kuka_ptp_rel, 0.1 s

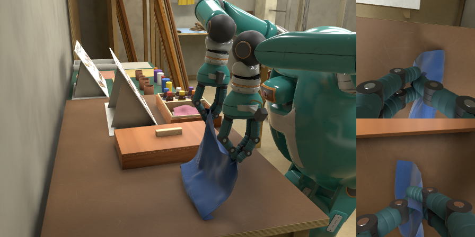R joints 130 20 -88 81 109 -81 -100, 423 133 184, 13 -1 -99, -99 -11 -13, 0, tips 0 -5 145, 12 -3 145, -12 4 148. L joints 98 96 -73 120 -77 85 52, 407 331 162, 5 0 -100, 99 9 5, 0, tips 0 6 145, 12 -2 147, -12 1 144. Torso joints 455. Base. Camera 675 993 502, -18 -92 -34, -98 19 0

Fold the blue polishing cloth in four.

R: PTP_REL {A1 0.05, A2 0.10, A3 -0.54, A4 1.43, A5 0.05, A6 0.98, A7 1.00}
R: GRIP(0.2)
L: PTP_REL {A1 -0.45, A2 0.39, A3 -0.29, A4 1.04, A5 -0.12, A6 -0.32, A7 0.41}
